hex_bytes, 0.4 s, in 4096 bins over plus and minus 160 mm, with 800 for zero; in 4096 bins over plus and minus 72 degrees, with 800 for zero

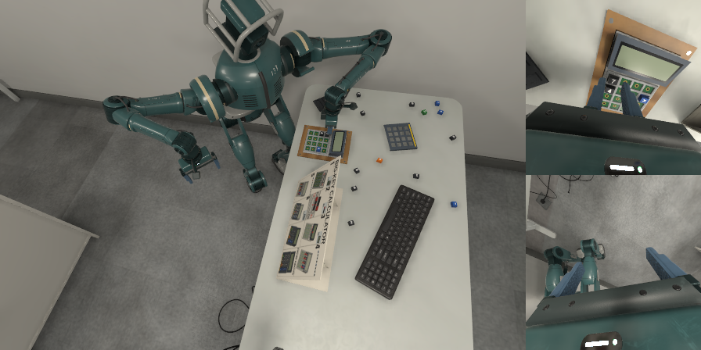R -345 948 515, 0 100 0, -87 0 -49, 110. L 176 1070 774, 1 100 0, -17 0 -99, 28. Base. Camera 1134, -11 88 46, 99 12 0

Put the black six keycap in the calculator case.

800800800800800800000BBD76B6A481A837413BDE800800800
